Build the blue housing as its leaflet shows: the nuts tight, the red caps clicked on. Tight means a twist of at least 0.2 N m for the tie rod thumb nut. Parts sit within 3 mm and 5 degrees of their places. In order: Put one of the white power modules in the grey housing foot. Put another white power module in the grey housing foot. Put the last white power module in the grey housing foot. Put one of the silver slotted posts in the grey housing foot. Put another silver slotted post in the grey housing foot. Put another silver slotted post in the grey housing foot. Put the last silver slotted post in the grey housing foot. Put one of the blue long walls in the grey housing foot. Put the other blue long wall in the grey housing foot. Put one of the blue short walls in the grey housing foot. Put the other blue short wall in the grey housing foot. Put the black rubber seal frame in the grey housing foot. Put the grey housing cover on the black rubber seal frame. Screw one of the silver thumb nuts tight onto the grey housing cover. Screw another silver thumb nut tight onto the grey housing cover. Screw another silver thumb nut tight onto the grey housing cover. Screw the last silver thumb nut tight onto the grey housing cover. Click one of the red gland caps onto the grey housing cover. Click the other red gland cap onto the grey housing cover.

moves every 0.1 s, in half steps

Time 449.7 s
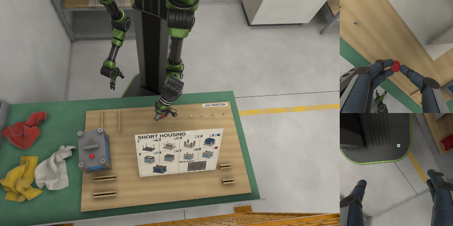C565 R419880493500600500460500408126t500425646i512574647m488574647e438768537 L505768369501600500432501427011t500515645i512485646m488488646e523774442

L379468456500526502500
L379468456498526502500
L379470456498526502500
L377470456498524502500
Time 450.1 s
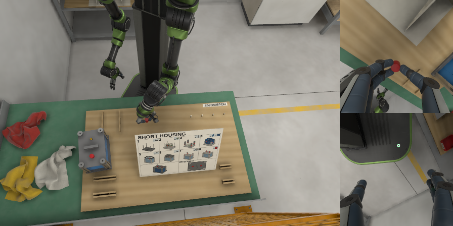C565 R419880493500600500460500408126t500425646i512574647m488574647e438768537 L484763361500600500422501438011t500515645i512485646m488488646e515769429

L380468458500524502500
L380468458498524502500
L380468458498526502500
L380470458498526500500
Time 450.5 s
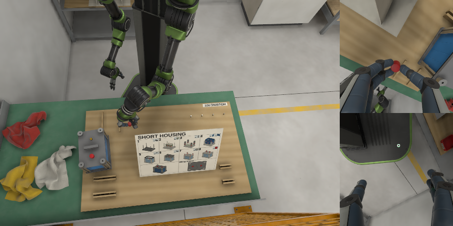C565 R419880493500600500460500408126t500425646i512574647m488574647e438768537 L462758353500600500413500450011t500515645i512485646m488488646e504762417

L380470458500526500500
L379470456498524502500
L379470456498524502500
L381474455498524502500
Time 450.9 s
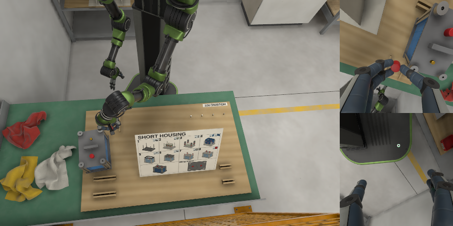C565 R419880493500600500460500408126t500425646i512574647m488574647e438768537 L441753346500600501407501464011t500515645i512485646m488488646e493752408

L384478457498524502500
L392486459498522502500t500494498i500506498m500508497
L406496466498520502500
L435514476498514500500
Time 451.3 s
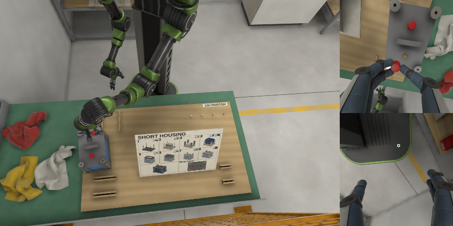C565 R419880493500600500460500408126t500425646i512574647m488574647e438768537 L422751338500600501403501477011t500515645i512486646m488489646e482741401

L460530485498510500500
L484532493
L495526497
L502516502
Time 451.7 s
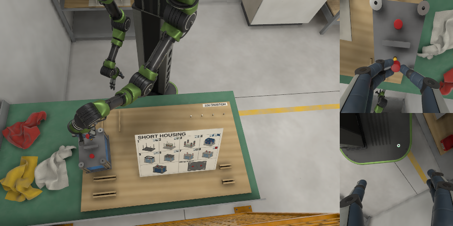C565 R419880493500600500460500408126t500425646i512574647m488574647e438768537 L416755336501600500402501481011t500515645i512486646m488489646e480739401

L502510502
hold
L502502502
hold
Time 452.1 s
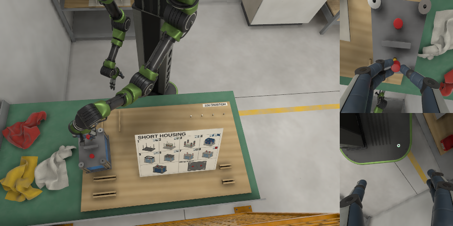C565 R419880493500600500460500408126t500425646i512574647m488574647e438768537 L416757336500600500402500481011t500515645i512486646m488489646e480739401

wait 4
L502498502
L504498501
hold
hold
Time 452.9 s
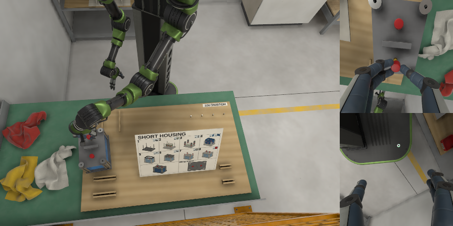C565 R419880493500600500460500408126t500425646i512574647m488574647e438768537 L417757336500600500402500481011t500515645i512486646m488489646e481740401

hold
L503510503t500491497i500507498m500510496
L503522503502500498500t500483493i500513495m500516493
L503528503501500496500t500477489i500518492m500521490
L502528502t500477488m500521489
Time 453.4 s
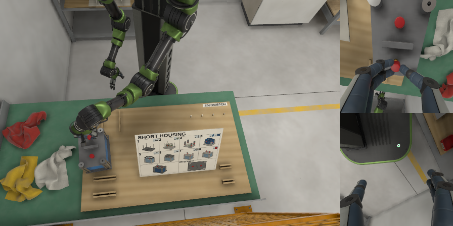C565 R419880493500600500460500408126t500425646i512574647m488574647e438768537 L417760336501600501402501481009t500514645i512486646m488490646e481740402

L502524502t500477488i500519491
L502520502
L502514502t500478489
L502512502
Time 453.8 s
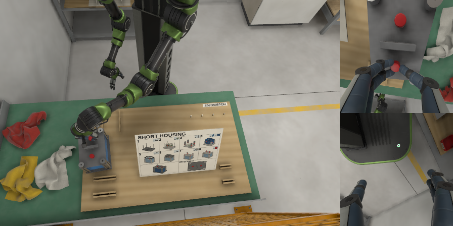C565 R419880493500600500460500408126t500425646i512574647m488574647e438768537 L417764336502600501402502481008t500514644i512486646m488490646e481742403

L502512502
L502510500
L502510500
L502510502
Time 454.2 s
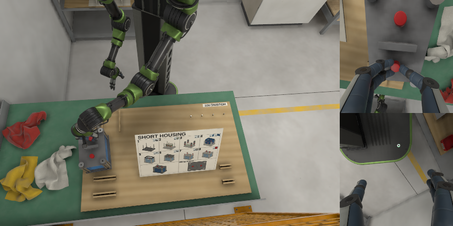C565 R419880493500600500460500408126t500425646i512574647m488574647e438768537 L417765336502600501402502481008t500514644i512487646m488490646e482742403

L502512502
L502514502
hold
hold
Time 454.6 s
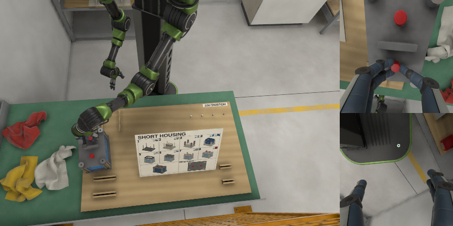C565 R419880493500600500460500408126t500425646i512574647m488574647e438768537 L417766337502600500402502481008t500514644i512487646m488490645e482742403

L504506499
L504500499
L504496499
L504494499
hold
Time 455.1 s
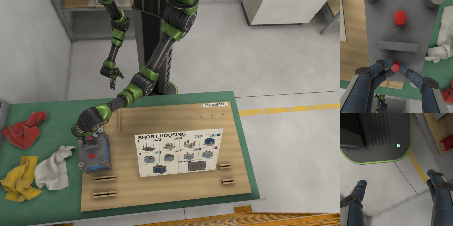C565 R419880493500600500460500408126t500425646i512574647m488574647e438768537 L417766336502600501402502481008t500514644i512487646m488490646e482742403

L502494500
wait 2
Lt500488495i500510496m500510495
Lt500501500i500501500m500501500
Lt500501500i500499500m500499500
Lt500502500i500497500m500498500
Lt500503500i500496500m500497500
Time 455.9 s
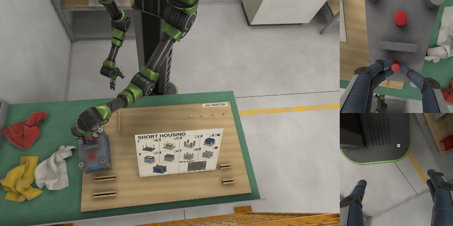C565 R419880493500600500460500408126t500425646i512574647m488574647e438768537 L417765336502600501402502481013t500517645i512485646m488488646e482742403

Lt500508500i500492500m500489500
L502498502t500516500i500484500m500478499
hold
Li500490500m500488500
